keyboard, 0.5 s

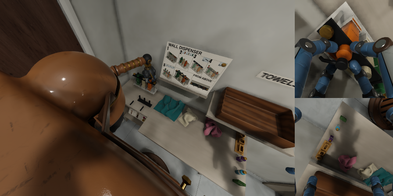R 640 477 -79, 0 100 0, -70 0 71, 195, tips 0 -110 179, 109 0 179, 0 109 179, -109 0 179. L 29 740 799, 12 98 18, -45 21 -87, 40, tips 0 30 179, 30 0 179, 0 -29 179, -29 0 179. Base. Head 45 53. Camera 946, 0 80 60, 100 0 0

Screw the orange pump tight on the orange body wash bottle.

L> f5 k1 q2 j1 x6 thumb 0 -5 -1 index -3 0 0 middle 0 3 1 ring 3 0 0
